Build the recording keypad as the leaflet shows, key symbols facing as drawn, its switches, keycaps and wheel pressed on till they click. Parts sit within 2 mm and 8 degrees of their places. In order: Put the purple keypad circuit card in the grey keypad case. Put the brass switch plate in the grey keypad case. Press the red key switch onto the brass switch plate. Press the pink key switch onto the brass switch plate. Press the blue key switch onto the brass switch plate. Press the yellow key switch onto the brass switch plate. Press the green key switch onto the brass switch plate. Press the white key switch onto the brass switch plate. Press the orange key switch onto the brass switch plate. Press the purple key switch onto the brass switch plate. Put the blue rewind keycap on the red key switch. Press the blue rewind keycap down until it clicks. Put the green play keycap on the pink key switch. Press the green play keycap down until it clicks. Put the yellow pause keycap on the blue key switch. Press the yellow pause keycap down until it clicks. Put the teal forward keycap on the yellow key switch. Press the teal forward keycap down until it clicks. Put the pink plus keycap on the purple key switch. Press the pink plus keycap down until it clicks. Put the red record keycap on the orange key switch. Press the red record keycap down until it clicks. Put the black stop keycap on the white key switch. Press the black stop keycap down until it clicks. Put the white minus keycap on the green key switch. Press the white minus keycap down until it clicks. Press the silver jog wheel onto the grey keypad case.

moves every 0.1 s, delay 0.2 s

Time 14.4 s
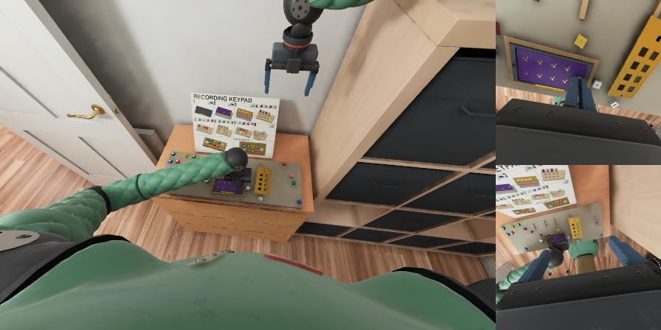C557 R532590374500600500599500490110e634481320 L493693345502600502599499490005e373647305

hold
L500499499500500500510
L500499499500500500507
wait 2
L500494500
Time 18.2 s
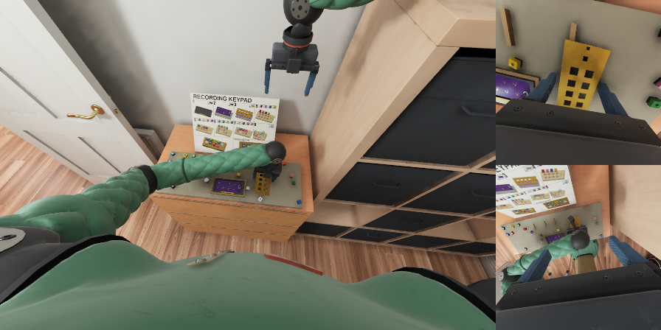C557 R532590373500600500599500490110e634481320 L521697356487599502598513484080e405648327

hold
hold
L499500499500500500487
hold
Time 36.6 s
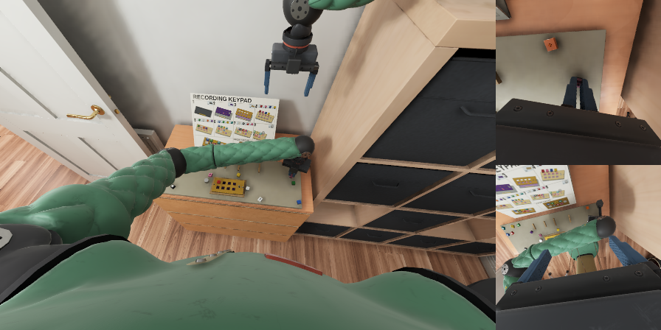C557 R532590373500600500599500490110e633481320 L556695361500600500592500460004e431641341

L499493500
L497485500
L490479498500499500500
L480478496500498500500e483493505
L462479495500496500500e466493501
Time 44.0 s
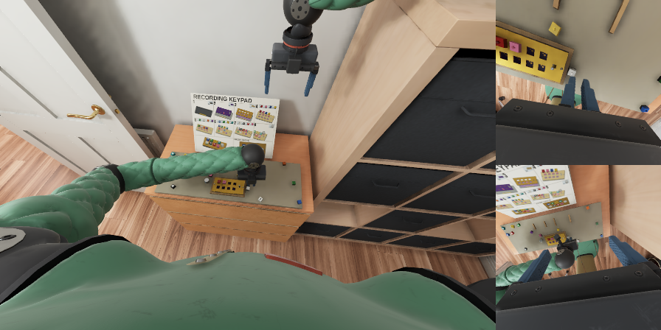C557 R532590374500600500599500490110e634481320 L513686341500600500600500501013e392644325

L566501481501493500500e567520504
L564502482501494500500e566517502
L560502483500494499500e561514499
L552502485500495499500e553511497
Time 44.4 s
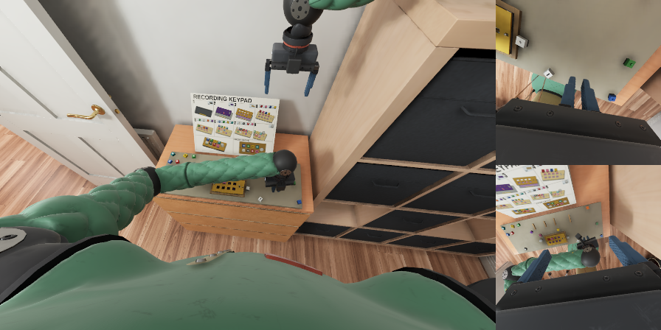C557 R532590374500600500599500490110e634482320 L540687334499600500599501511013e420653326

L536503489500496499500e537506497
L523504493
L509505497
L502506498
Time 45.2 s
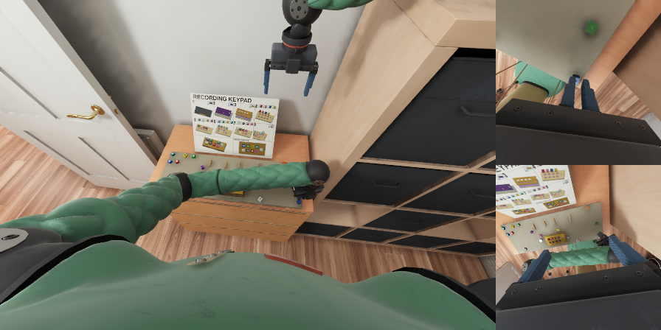C557 R532590374500600500599500490110e633481320 L560691329500600500598500517013e436657324

hold
hold
hold
hold
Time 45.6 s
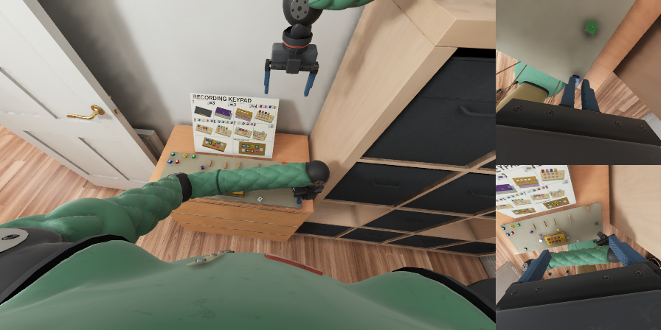C557 R532590374500600500599500490110e633481320 L560691329500600500598500517013e436657324

L499499499
L498499499
L497499499
hold
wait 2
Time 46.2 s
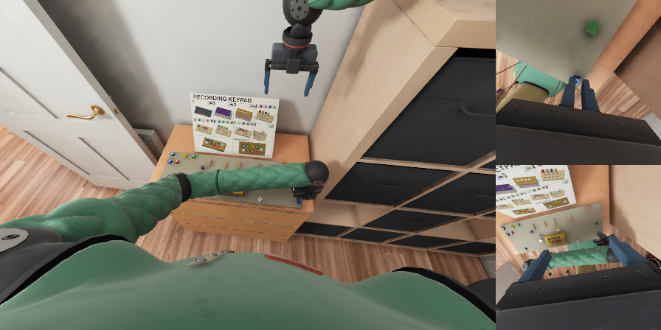C557 R532590374500600500599500490110e633481320 L560691329500600500598500517013e436657324

L498504497500497500500
L496509496500496500500
L496510496501497500500
L498507498
hold
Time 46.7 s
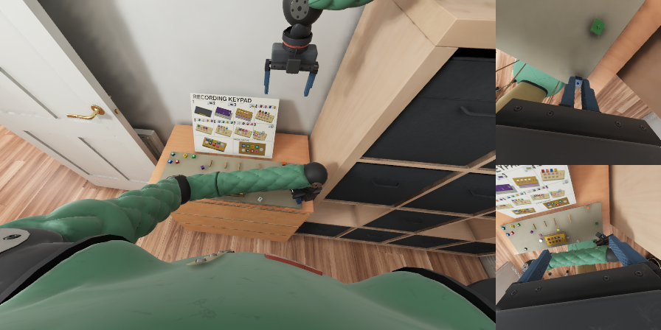C557 R532590374500600500599500490110e633481320 L559694328500600500598500521013e434658322

L499500500500500500487
hold
hold
hold
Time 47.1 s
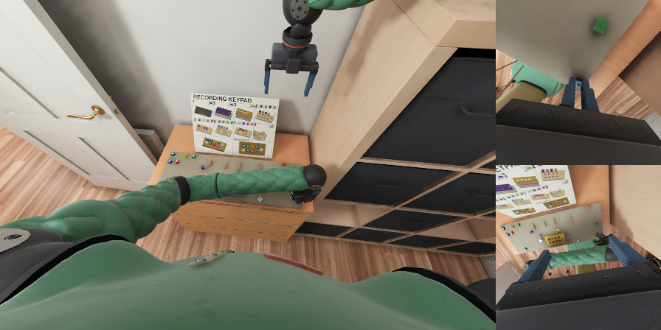C557 R532590374500600500599500490110e633482321 L559695328500600500598500521004e435659322

L499499499
L499493499
L498486500
L491479502500501500500
L480478504500502500500e485491511
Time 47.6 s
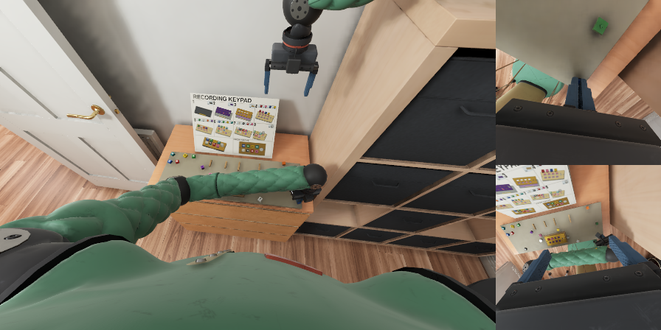C557 R532590374500600500599500490110e633481320 L559693328500600500598500521004e435658322

L462479509500504500500e467487512
L448481514500506500500e452484510
L440485517499507500500e443482507
L439490517499508500500e442481504
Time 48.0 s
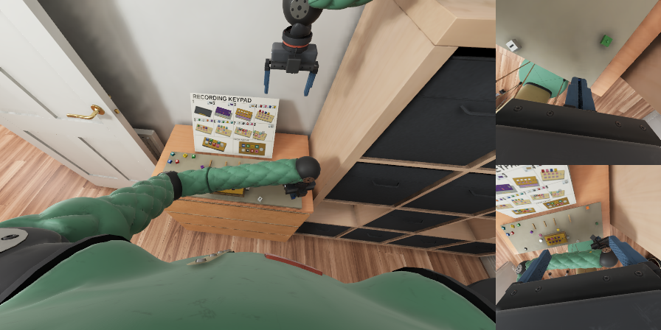C557 R532590374500600500599500490110e633481321 L545684332500600501599500516004e422654326

L440495516500507501500e442480501
L439497516500507501500e441478498
L441499516500507500500e442476494
L441501516500507500500e442475491
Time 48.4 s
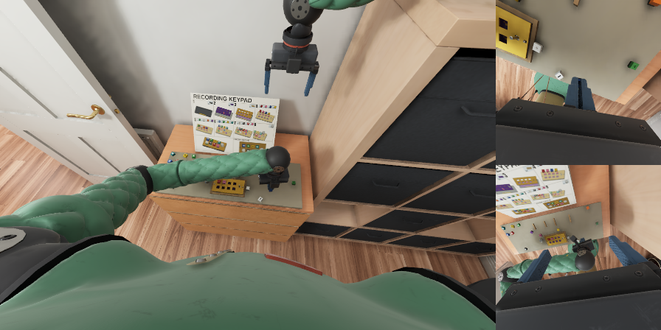C557 R532590374500600500599500490110e634481320 L521682339500600500600500505004e397646326

L439502517500508500500e443473489
L439504517500507501500e445473487
L445506515500506500500e453475486
L452508513500506500500
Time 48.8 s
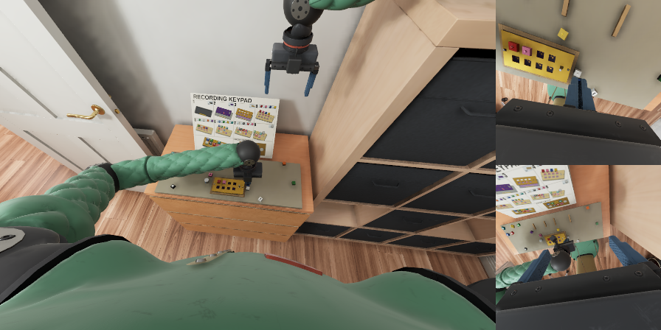C557 R532590374500600500599500490110e634481320 L497683346500600500600500495004e374635321

L466510509500505500500
L478509506
L491509502500501501500
L498508500
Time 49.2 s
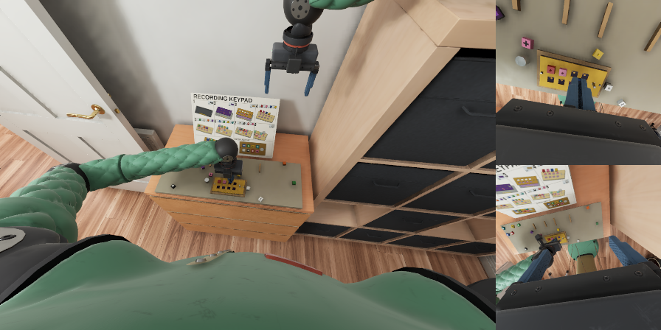C557 R532590374500600500599500490110e635481320 L482687351501600500599499488004e361628316

L501506499
L501503499
hold
hold
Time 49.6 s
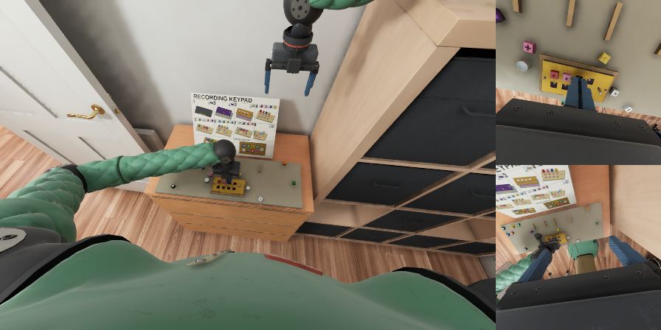C557 R532590374500600500599500490110e634481320 L481690351500600500599500488004e360629315

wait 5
L502499498
hold
hold
hold
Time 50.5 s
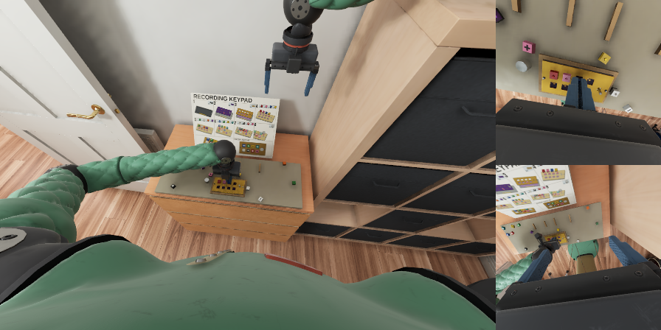C557 R532590374500600500599500490110e634481320 L481690351500600500599500488004e361629315

L501499500
L501500501501501500500
hold
hold
hold
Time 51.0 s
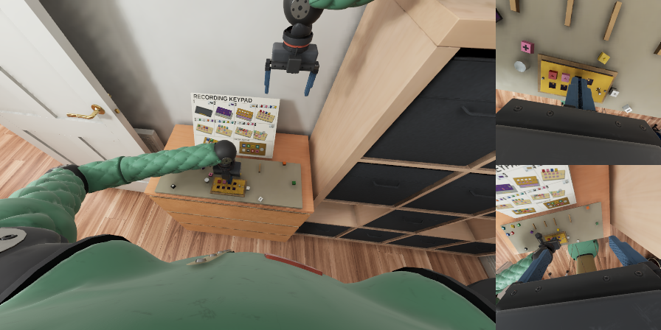C557 R532590374500600500599500490110e634481320 L481691351500600500599500487004e361629315

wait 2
L500499499
L500500499499500500500
L500502499
L501503499
L501502498
hold
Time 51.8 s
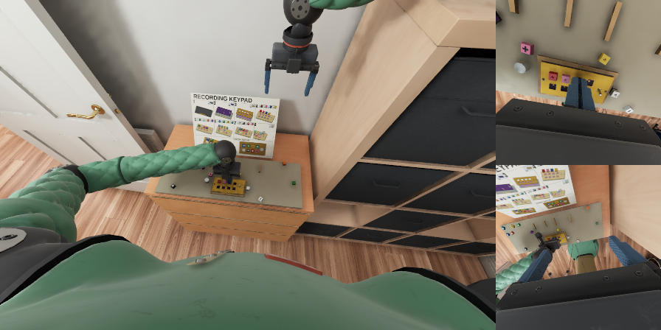C557 R532590374500600500599500490110e634481320 L481691351500600500599500487004e361629315

L500499499
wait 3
L501500499
L500503499
L500506499
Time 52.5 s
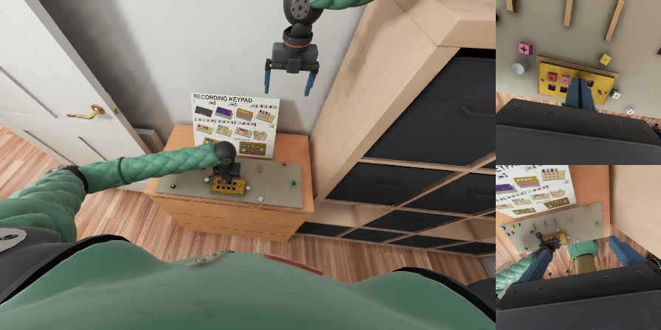C557 R532590374500600500599500490110e634481320 L481692351500600500599500487004e361629315

L500507499
L500508499
hold
hold
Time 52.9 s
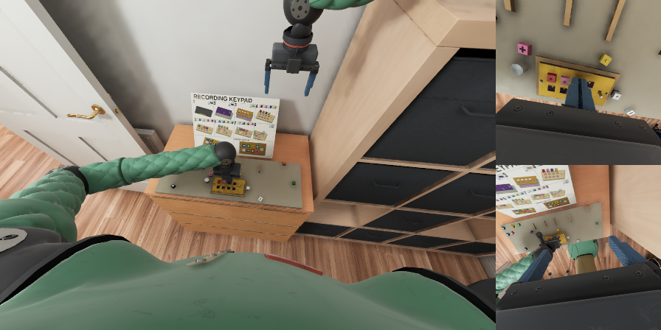C557 R532590374500600500599500490110e634482321 L481693352500600500599500487004e361630315

L500503499500500500510
L500500499500500500509
hold
L500498499
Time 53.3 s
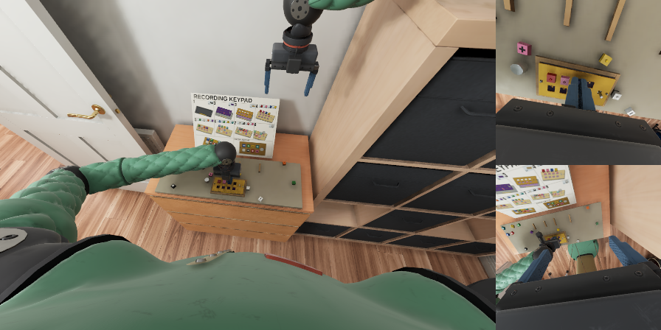C557 R532590374500600500599500490110e634482321 L481693352500600499599500487013e361630315

L500494499
L502489500
L507489505501504500500
L513492512501509500500e514496518
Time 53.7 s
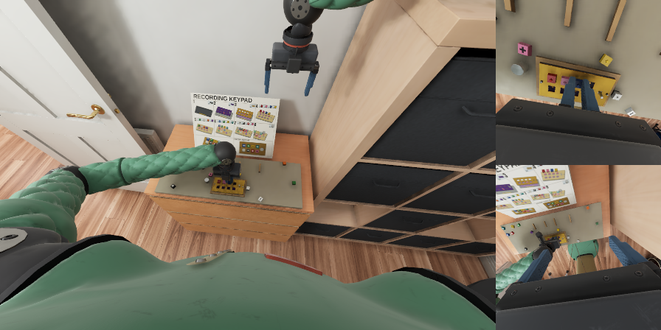C557 R532590374500600500599500490110e634481320 L481692351500600499599500487013e361629315

L522495522500516500500
L528494529500520500500
L525495525500518500500
L517496516500512500500
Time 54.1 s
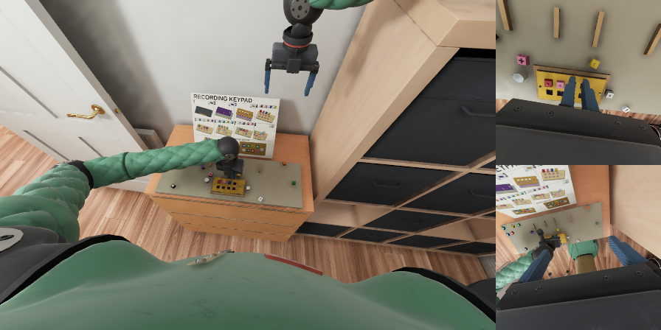C557 R532590374500600500599500490110e634482321 L487690358500600500596500472013e369628323

L507501506501506500500
L503504500501502500500
L499505498
L500503499
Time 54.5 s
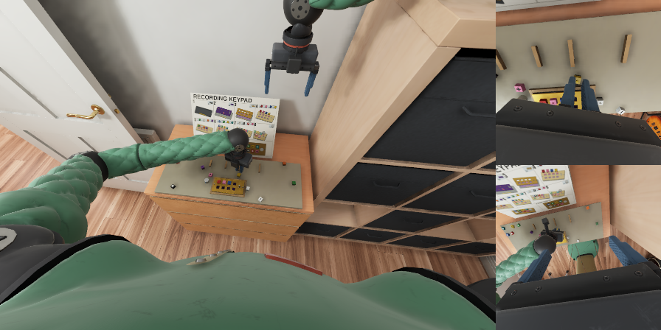C557 R532590373500600500599500490110e634481320 L493689363500600500590500457013e372628327

L500501500
hold
hold
hold
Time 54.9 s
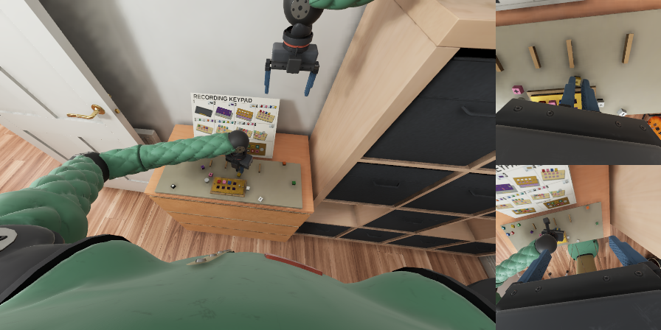C557 R532590374500600500599500490110e634481320 L493691364500600500591500458013e373628327

hold
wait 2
L499499499
hold
hold
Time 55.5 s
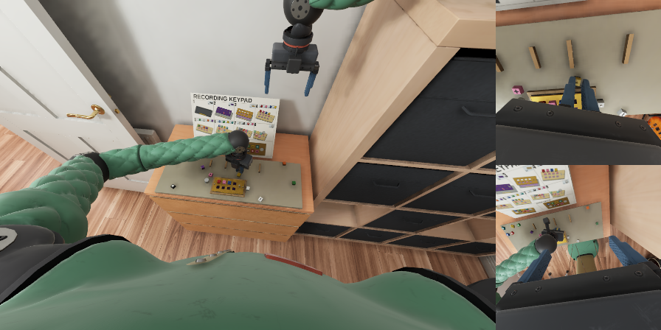C557 R532590373500600500599500490110e634481320 L493691364500600500591500458013e373628327

hold
L499504497500498500500
L498509495500497500500
L498510495500497500500
L499507497
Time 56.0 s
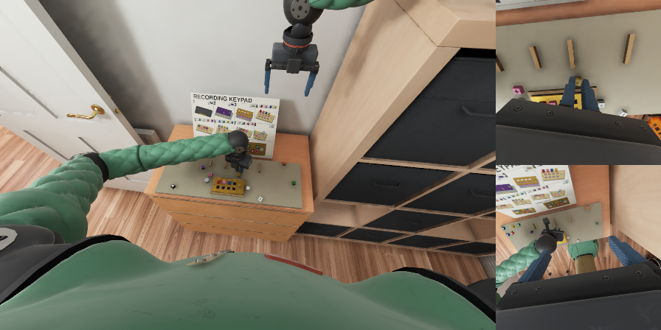C557 R532590373500600500599500490110e634481320 L492692363500600500591500459013e372629325

hold
L500500499500500500487
hold
hold
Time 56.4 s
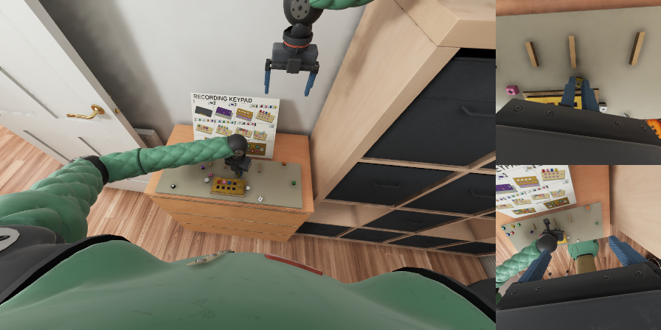C557 R532590374500600500599500490110e634481320 L492695363500600500592500461013e372630325

hold
L501498499
L500489499
L500480498
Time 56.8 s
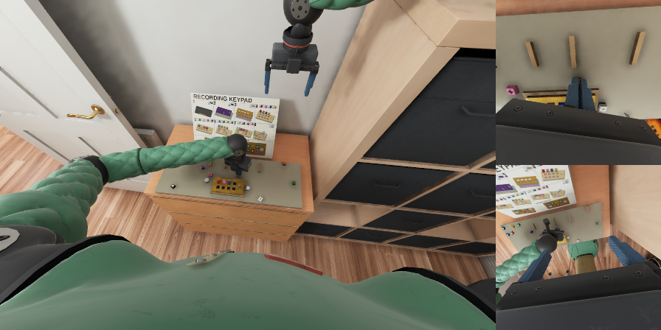C557 R532590374500600500599500490110e634481320 L492695363500600500592500461004e372630325

L498480493500496500500
L496485486500492500500e495497498
L492491476500486500500
L490494471500482500500
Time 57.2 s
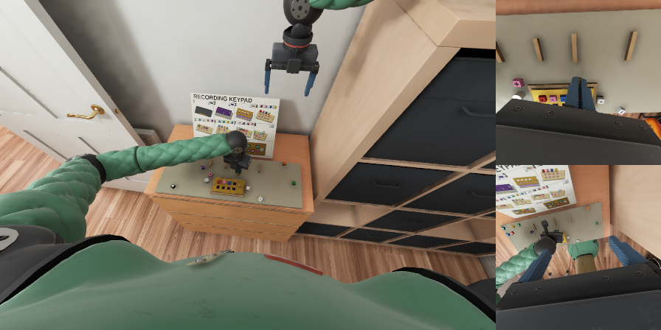C557 R532590373500600500599500490110e634481320 L491688360500600500594500466004e370628324

L491499474500484500500
L495501483500490500500
L498504491500495500500
L499506497
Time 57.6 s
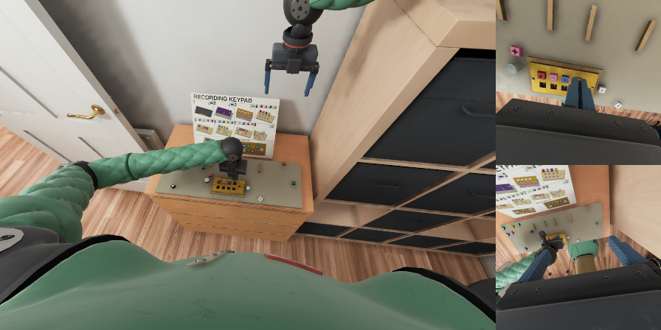C557 R532590374500600500599500490110e634482320 L488688351500600500599500486004e366631318

L500506499
L501503500
L501501499
hold
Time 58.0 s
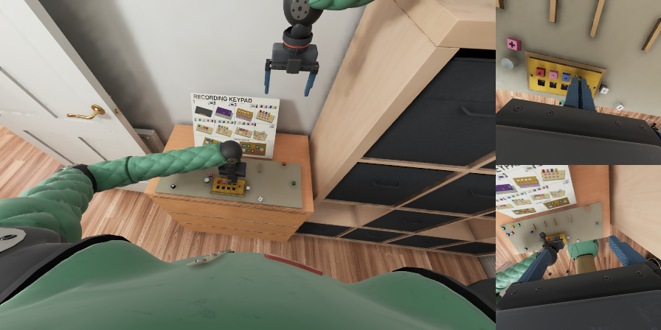C557 R532590374500600500599500490110e634482320 L487690350500600500599500487004e366632317

hold
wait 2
L500500499
L500500499500500501500
L500501498
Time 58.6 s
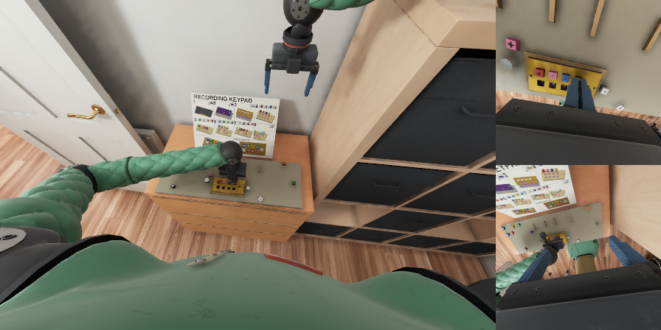C557 R532590374500600500599500490110e634482320 L487690350500600500599500487004e366632317

L501501499
L501502499
L501502499
hold
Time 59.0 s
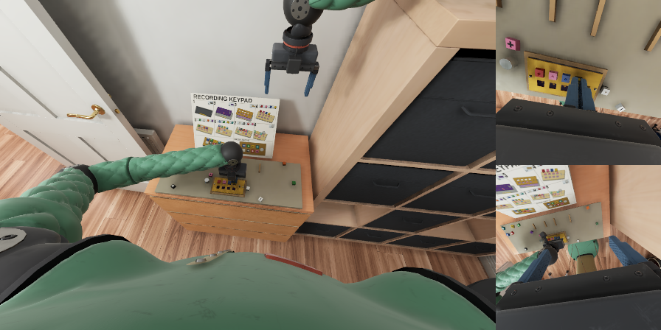C557 R532590374500600500599500490110e634482320 L487691350500600500599500487004e366632317

L500501499
hold
hold
L501500499
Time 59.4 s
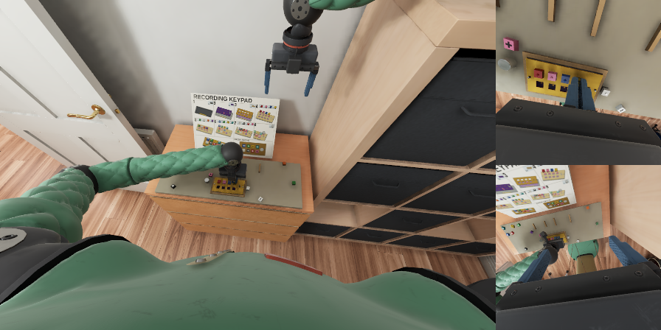C557 R532590374500600500599500490110e634482320 L487692350500600500599500487004e366632317

L501502498
L500506498
L500508499
hold
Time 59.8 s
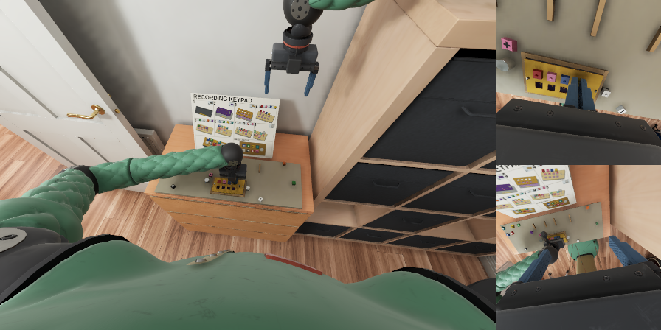C557 R532590374500600500599500490110e634482320 L487693350500600500599500487004e366633316

L500507499
hold
hold
L500503499500500500510
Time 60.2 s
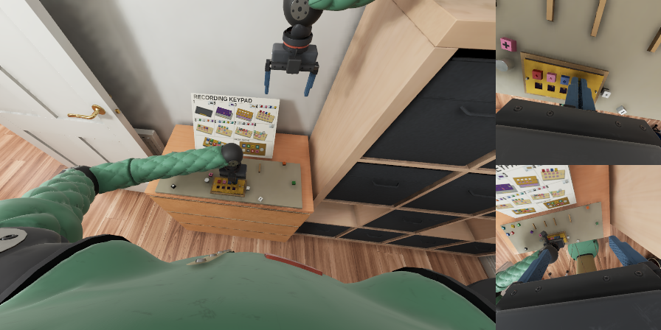C557 R532590374500600500599500490110e634482321 L487694351500600500599500487004e366633317

L500500499500500500509
L500499499
hold
hold
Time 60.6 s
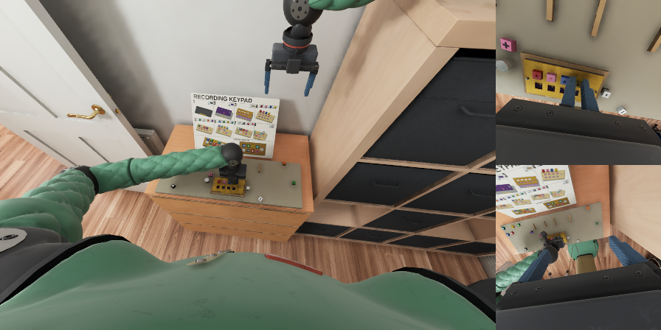C557 R532590374500600500599500490110e634482321 L487693350500600500599500487013e366633316

L500497498
L500492498
L502486499
L510486500
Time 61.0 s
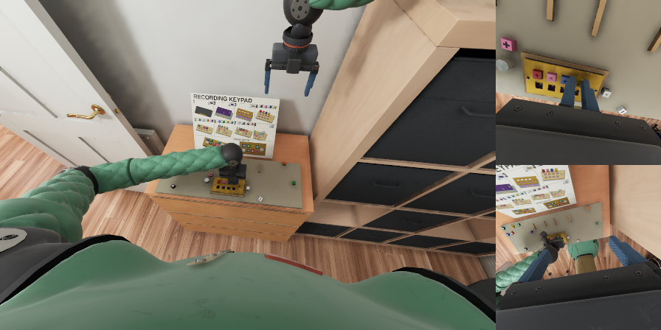C557 R532590374500600500599500490110e634481320 L487692350500600500599500487013e366633316

L521490501500499500500e519504514
L539492501e536511521
L554490502500498500500e550516525
L563491502500498500500e559519525
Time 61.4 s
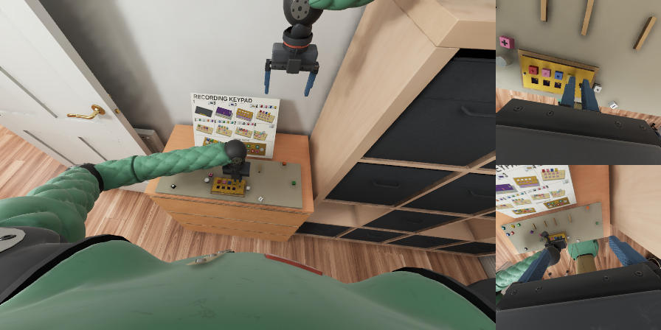C557 R532590374500600500599500490110e634482320 L495688351500600500599500488013e374634321

L564494502500498500500e563518523
L564497501500498500500e564515520
L562498501501498500500e562512517
L562500501501498500500e562511515
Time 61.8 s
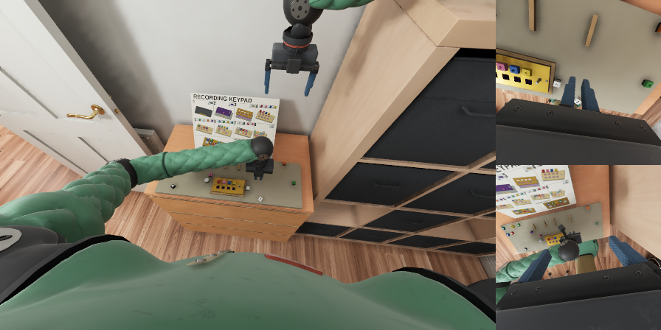C557 R532590373500600500599500490110e634481320 L521686351500600499600500491013e397642330

L561501502500498499500e562509512
L557502502500498499500e558506509
L549502502501498500500e550503506
L535503501e537503504
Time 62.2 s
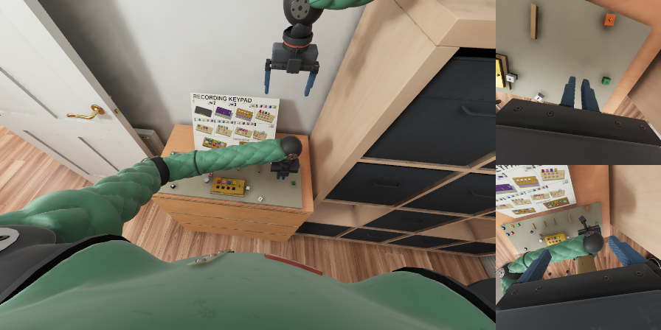C557 R532590373500600500599500490110e633481320 L546687352500600499600500494013e422645335

L522504500e523502502
L508506499500499499500
L501506499
L498505499
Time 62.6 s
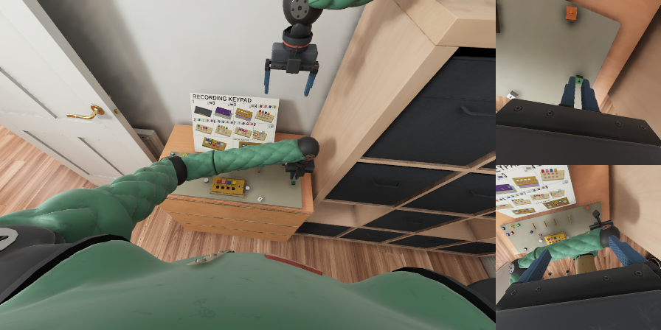C557 R532590373500600500599500490110e633481320 L556689353499600500600501496013e432646335

L499503499
hold
L500499500
hold
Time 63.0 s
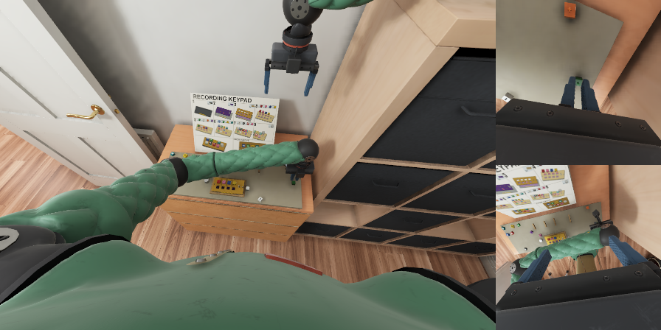C557 R532590373500600500599500490110e633481320 L556691353500600500600500496013e432647335

hold
hold
hold
hold
L498498499
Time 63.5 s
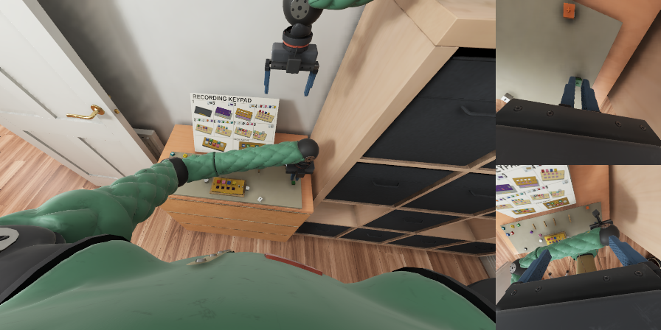C557 R532590373500600500599500490110e633481320 L556691353500600500600500496013e432647335

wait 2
L499499499
hold
L499500499
L500504496
L501509494
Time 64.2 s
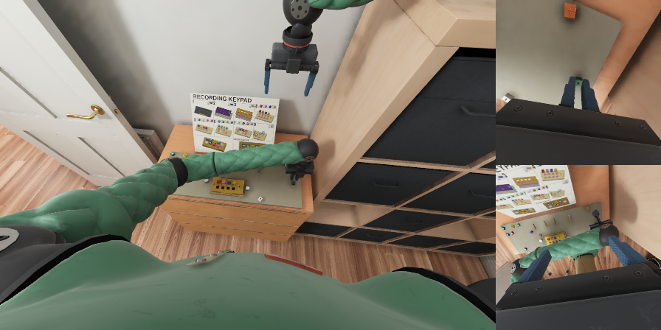C557 R532590373500600500599500490110e633481320 L556691353500600500600500496013e432647335

L500509494500501500500
L499506497
L499503499
L499501499500500500487
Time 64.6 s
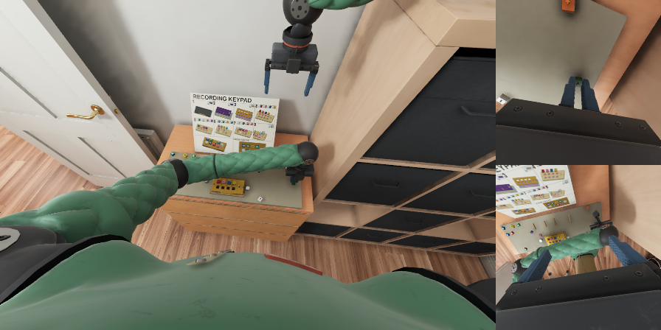C557 R532590373500600500599500490110e633481320 L556694351500600500600500495013e432648333

hold
hold
hold
L499499500
